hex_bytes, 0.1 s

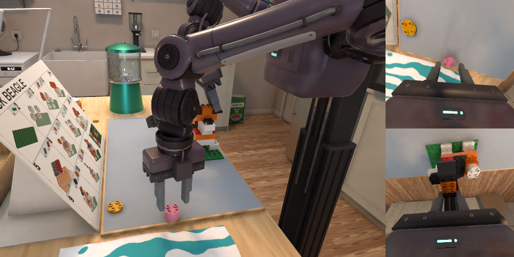R 77 251 739, 36 93 10, -27 0 96, 30. L -22 355 432, 0 100 0, 88 0 48, 44. Base. Camera 410, 2 41 91, 100 -5 0

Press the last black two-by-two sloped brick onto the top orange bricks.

800800800800800800FEE800800800800800800988800800800
